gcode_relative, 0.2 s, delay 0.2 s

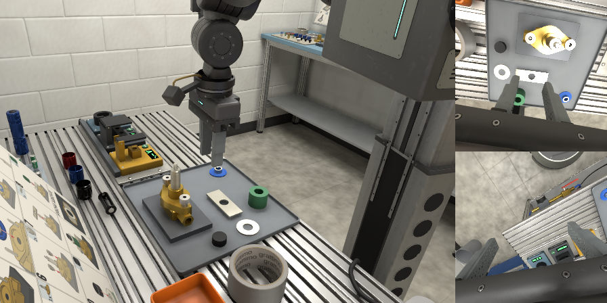R 412 -330 1129, 0 0 -100, 0 100 0, 110. L 504 103 1008, 0 0 -100, 22 -98 0, 37. Base. Camera 656 652 1325, -28 -83 -48, -96 29 6

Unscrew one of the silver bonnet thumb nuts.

T2 G91 G1 X8.2 Y4.7 Z4.4 A0.1 B0.1 C-21.9 S33.3
